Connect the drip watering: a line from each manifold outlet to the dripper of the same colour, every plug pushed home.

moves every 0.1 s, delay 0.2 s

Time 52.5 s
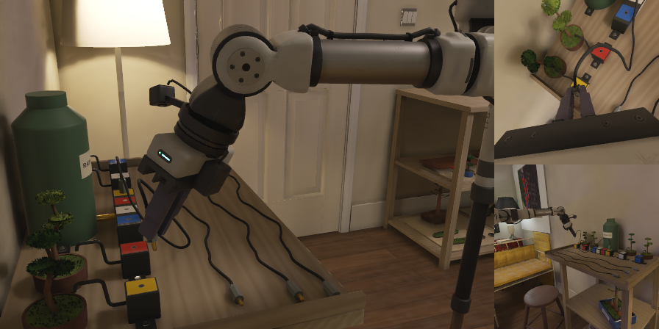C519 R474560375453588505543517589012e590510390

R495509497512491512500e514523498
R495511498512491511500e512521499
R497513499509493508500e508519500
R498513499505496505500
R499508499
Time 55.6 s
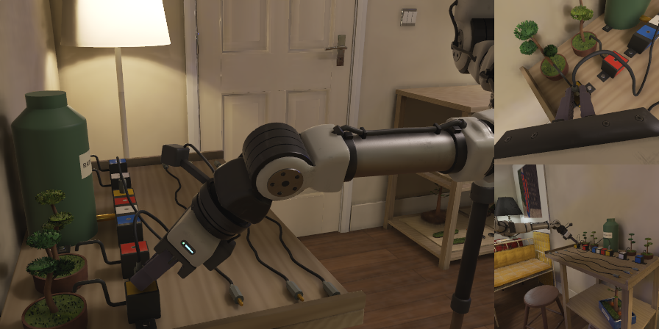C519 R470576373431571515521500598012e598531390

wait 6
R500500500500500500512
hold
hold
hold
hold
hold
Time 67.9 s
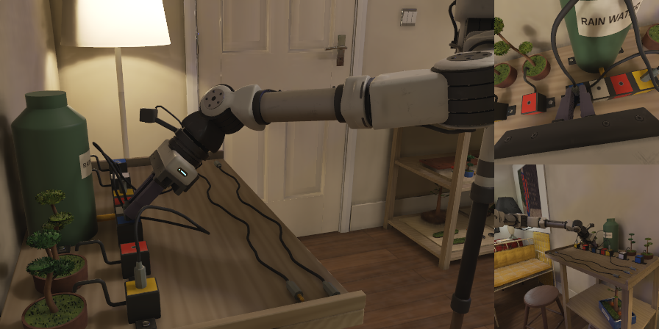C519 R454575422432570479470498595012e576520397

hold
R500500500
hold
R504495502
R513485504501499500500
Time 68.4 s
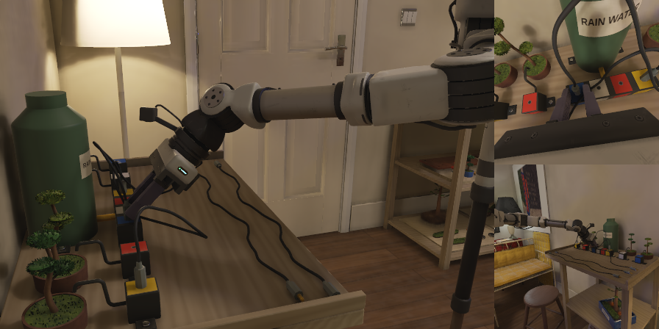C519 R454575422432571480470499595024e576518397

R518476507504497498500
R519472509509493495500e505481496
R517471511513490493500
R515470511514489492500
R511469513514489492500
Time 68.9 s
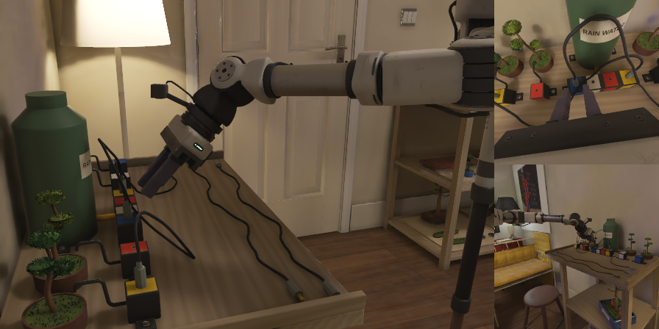C519 R462565425437575481463492593024e579514395

R508470515514489492500e491486505
R505475521514489492500e488486507
R502482527514489492500
R499492533514489492500
R497500534514489493500
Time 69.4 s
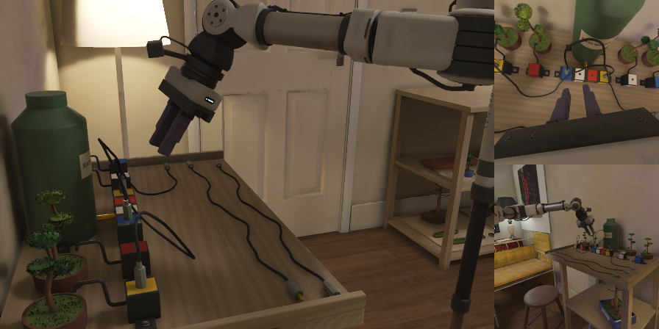C519 R467550434452587491443477579024e576506397

R496507534514489493500e479505514
R496510534514489492500
R495511534514489493504
R495513533514489493500
R494513533514489493500
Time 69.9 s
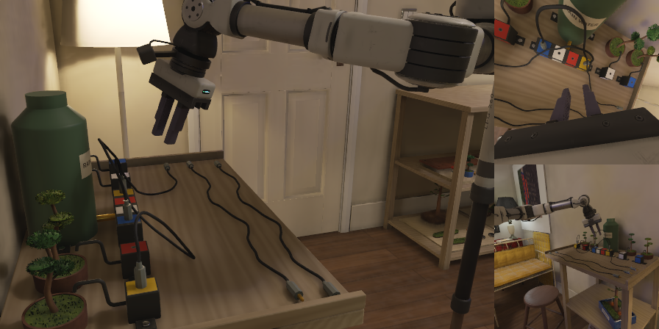C519 R465551452465594506425468558024e565507404

R494512533514490493500e484514515
R495512534515490493500e486513514
R495512533515489493500e488513513
R495513533514489492500
R494513533514489492500
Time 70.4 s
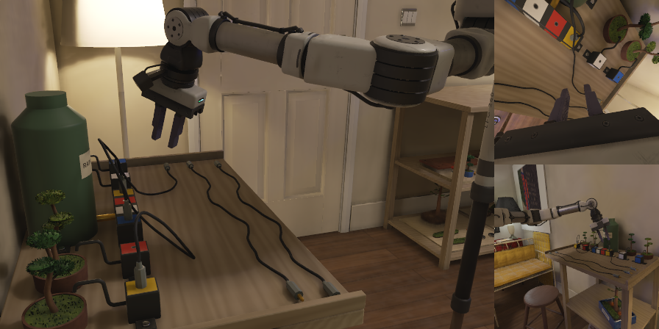C519 R463558469475594524412468533028e557515411

R494512533514489493500
R495512532514489493500
R495512533514489493500e493517513
R495514533514489493500e494517513
R495515532514489493500e495519513
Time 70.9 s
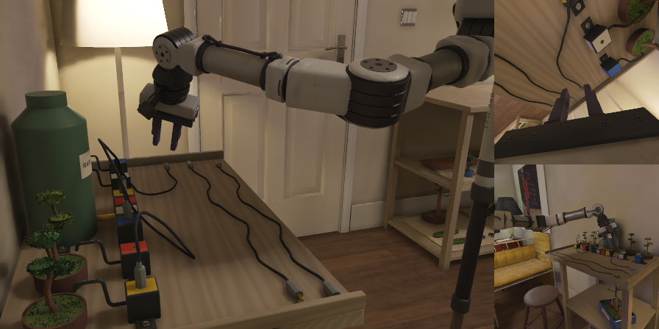C519 R460564487481588543403476507028e551524419

R495516532514489493500e496520513
R495517530514489493500
R496519529515490493500
R497519525513491494500
R498517520510493495500
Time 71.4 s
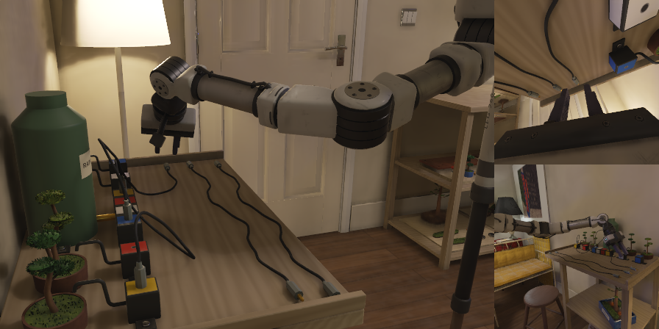C519 R457573504482578560402491483028e548534426

R498512513506495497500
R499507506
R500503502
R500501501500500500500
hold
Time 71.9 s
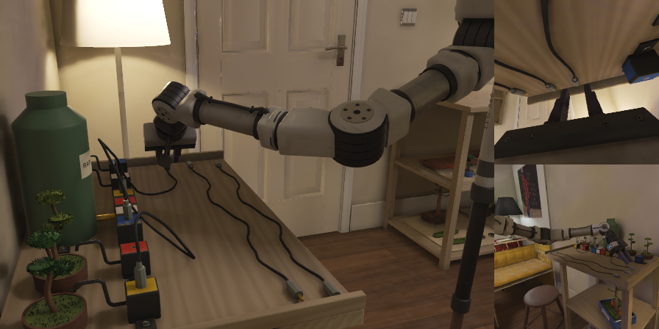C519 R457580511481571568404500473028e549543431

hold
hold
R498505507500499500500
R496510513
R496514513500499500500
R497514508
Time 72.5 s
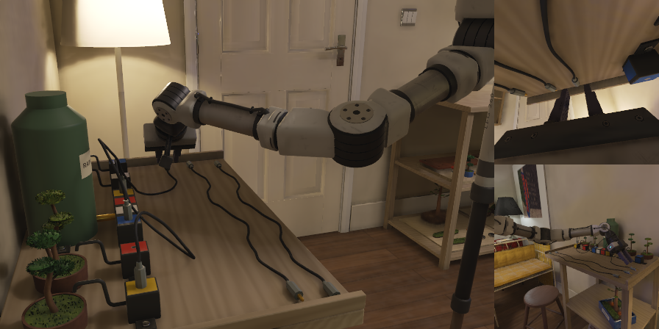C519 R456580512481571568404500473028e549543432

R499511505
R499507503e499500502
hold
hold
hold
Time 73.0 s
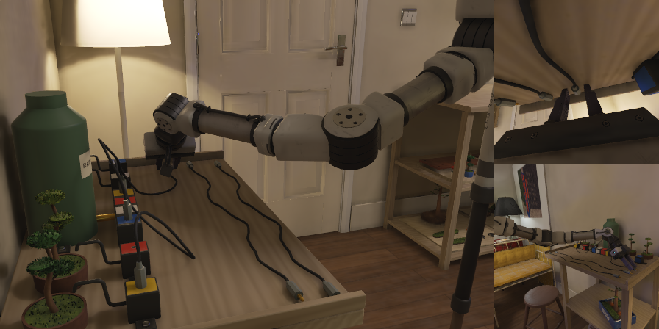C519 R455586517480571568404500472028e547545436

R500502500500500500472
hold
hold
hold
hold
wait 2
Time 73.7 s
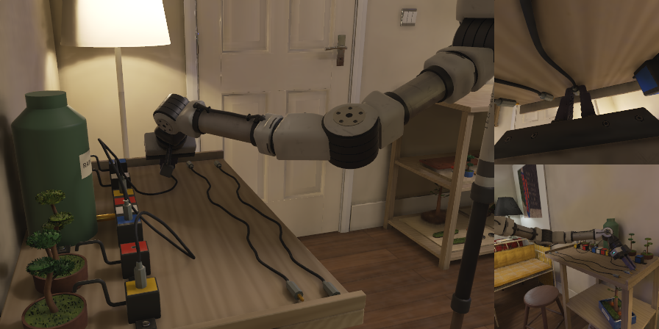C519 R455586517480570568404500472013e547545435

hold
R499494497499500500500
R499486496497500501500
R499479495492503502500
R498478495486507503500
R496479495483509504500
R494481496482509504500
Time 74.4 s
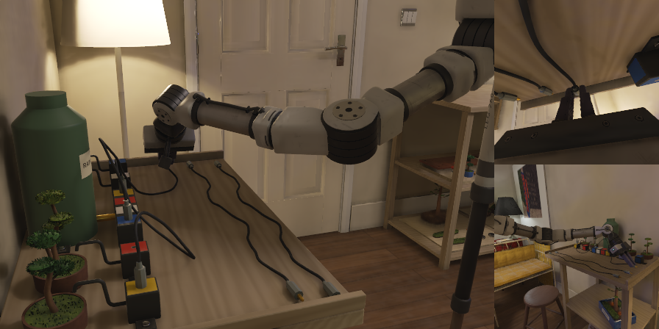C519 R455582515480574565404497473012e546541434

R493481496482509503500e485464514
R492482496482509503500e485464517
R491483496482509504500
R489485496482508504500
R488485495482508504500
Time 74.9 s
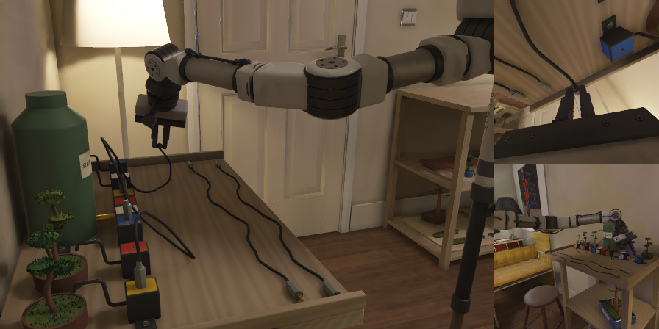C519 R452571513483589542401485492012e538524441

R488487494482509504500
R488488493482509504500
R488490492482509504500
R488490491483509504500
R489492491482508504500
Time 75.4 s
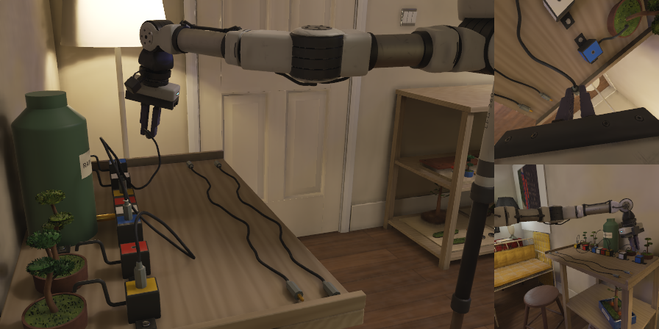C519 R446564510481597514403479514012e533511453

R489493491482508504500e498486520
R488494491482509504500e499489519
R488496491482509504500e499491519
R488499492482509504500
R487501493482509504500
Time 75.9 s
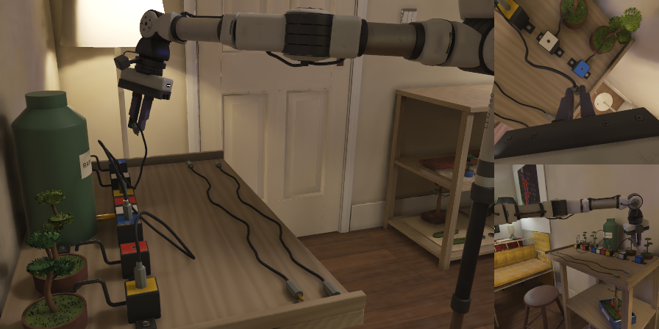C519 R439560505474596486409480536012e531504464

R487503494483509504500
R488507496483508505500
R489509497482508505500
R490512499482509504500
R492513499483509503500
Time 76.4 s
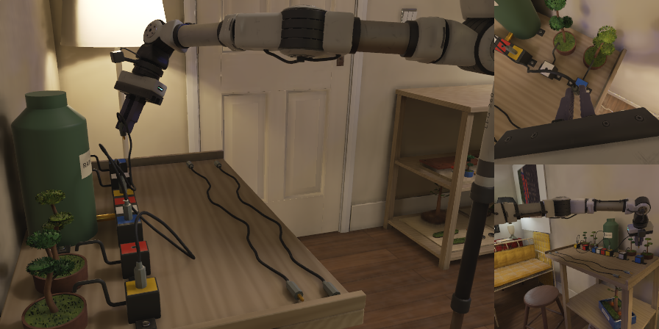C519 R433561502463585462418489555012e530504474

R495514499488506503500
R497514500493503502500
R498509500497501501500
R499505500
hold
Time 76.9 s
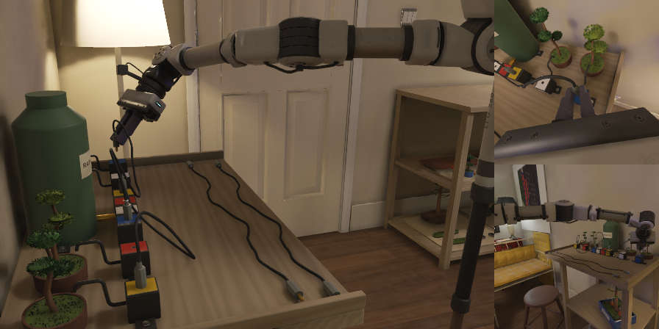C519 R429567501453572448425499566012e530510481

hold
hold
hold
hold
hold
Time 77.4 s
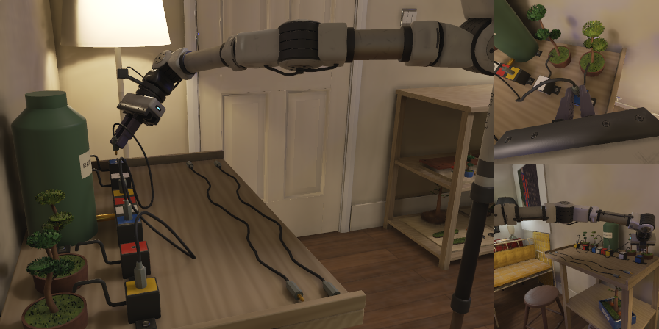C519 R429569501453571447426500567012e530511482

hold
hold
hold
hold
R501505500
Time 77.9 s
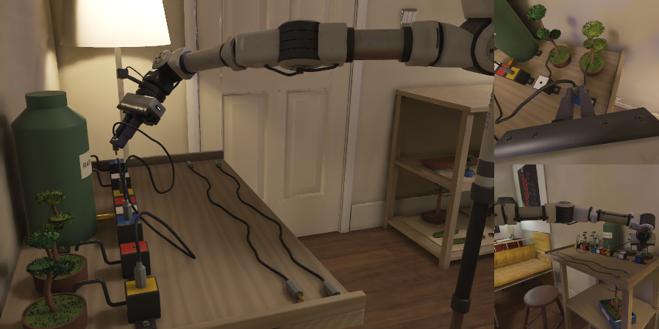C519 R429569501453571448426500567012e530511482

R502510500
R501511500
R500509500
R500510500e500501504
R500513500e501504503
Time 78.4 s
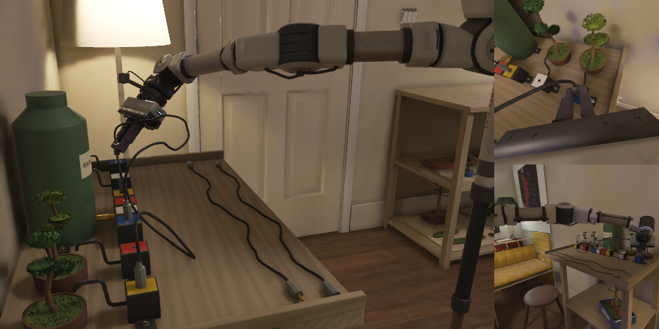C519 R429572501453571447426500567012e530512481

R500515500
R500519500
R500523500
R500525500
R500525500
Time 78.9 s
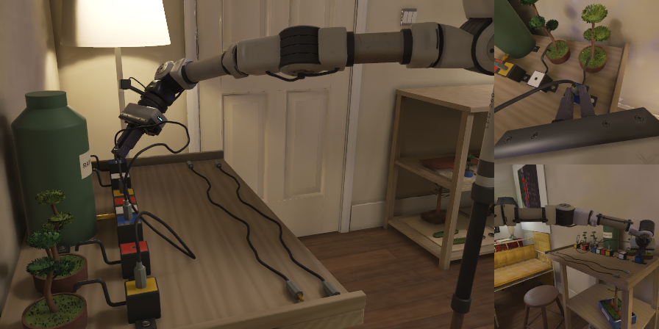C519 R429576501452569447426499567012e530514483

R500523500
R501513500
R501503500
R501499500
R501497500
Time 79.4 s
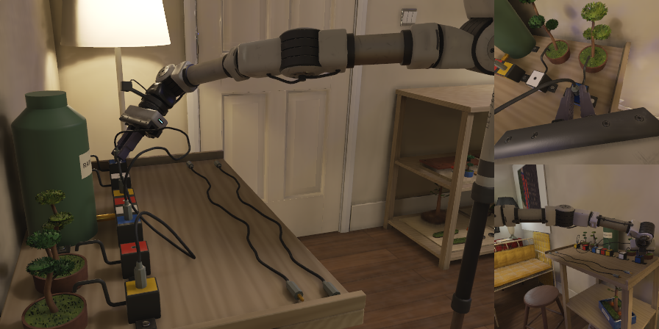C519 R429576501451568446425499567012e531515484

hold
hold
R501497500
hold
R500499500500500500500
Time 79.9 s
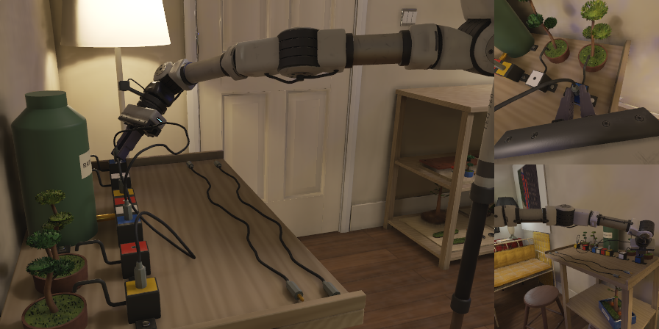C519 R429576501452571448426500567012e530514482

hold
hold
hold
R501499500500500500512
hold
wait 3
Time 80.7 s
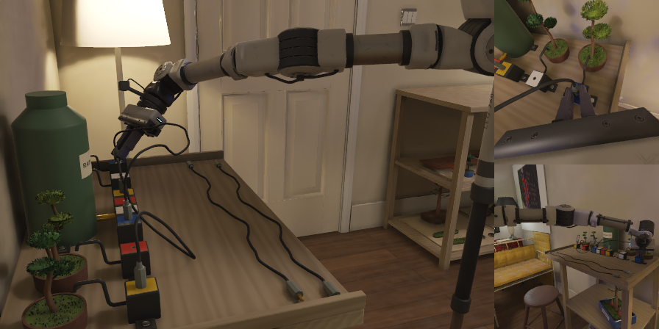C519 R429576501452571448426500567012e530514482

hold
R501498502
R507489507
R512480512502499499500
R515476514509495498500
